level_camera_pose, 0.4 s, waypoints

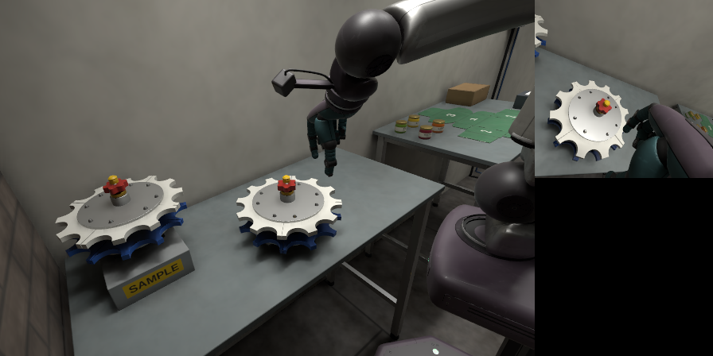R 85 241 493, 0 100 0, -18 0 98, 40, tips 15 9 124, 15 84 125, 7 44 74, -10 40 66, -22 39 59. Base. Camera 1374, -4 48 88, 100 8 0
R521560373500600500482500598040t500500500i500500500m500500500r500500500l500500500 B500500500

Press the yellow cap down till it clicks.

done
